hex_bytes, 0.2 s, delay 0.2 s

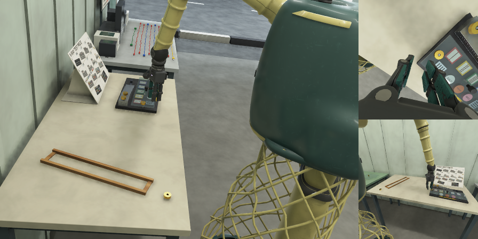R -30 727 1538, 0 100 0, -45 0 89, 32. Base. Camera 835, 6 48 87, 99 -13 0

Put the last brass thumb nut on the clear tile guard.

8E161A8078058015AAB5E800800800
